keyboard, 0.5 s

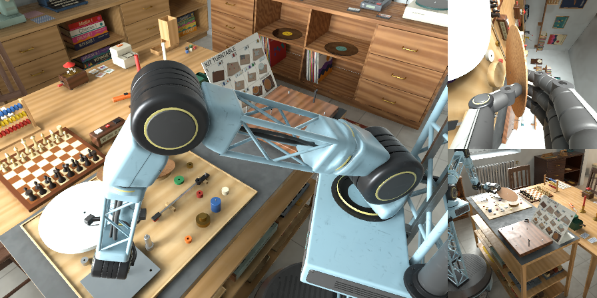R -301 730 654, -9 9 99, -1 -100 9, 0, tips 0 -12 172, 30 8 178, 0 8 177, -30 8 177. Base. Camera 1709, -1 67 74, 100 1 0

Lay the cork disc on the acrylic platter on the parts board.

> a81 r9 s84 q1 thumb 0 -1 1 index 0 -1 -1 middle 0 -1 -1
